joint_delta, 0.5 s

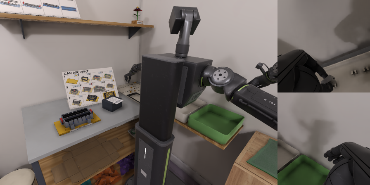R joints -40 68 66 140 106 -73 35, 325 -267 309, -11 51 -85, 98 18 -2, 81, tips 13 -10 103, 18 89 104, 3 90 105, -11 90 102, -24 88 86. L joints 79 28 111 65 -109 -33 32, 293 764 71, -3 7 -100, 40 -91 -7, 2, tips 13 -30 104, 14 -50 105, 6 -38 53, -9 -35 47, -18 -35 43. Torso joints 733. Base. Camera -606 -403 578, 62 68 -40, 75 -66 4

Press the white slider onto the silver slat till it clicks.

R500500501500501499500500t500500500i500500500r500500500l500500500 L789494564836617560071498t501492497i501508497m500500500r500500500l500500500 B500500500
